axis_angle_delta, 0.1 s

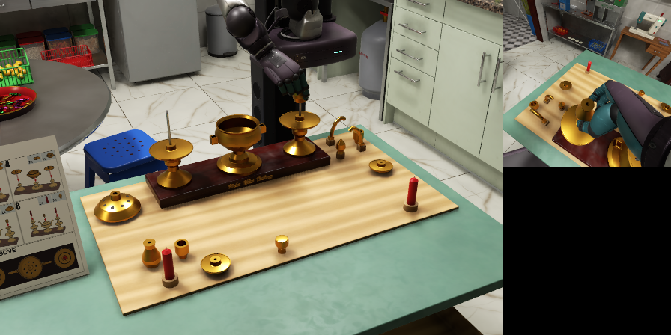R 418 -179 206, -8 42 -91, 98 19 0, 20, tips 15 22 124, 14 68 126, 7 45 63, -11 43 56, -22 42 51. Base. Camera 1683 -828 809, -80 32 -50, 39 92 -3

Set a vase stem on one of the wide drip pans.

position: 0.0 0.0 -3.2; rotation: -0.86 -0.52 -0.01 0.1; gripper: 0.4; thumb: 0.1 1.9 -0.4; index: 0.3 -2.0 -0.6; middle: 0.0 0.0 0.0; ring: 0.0 0.0 0.0; little: 0.0 0.0 0.0
base: 0.0 0.0 0.0
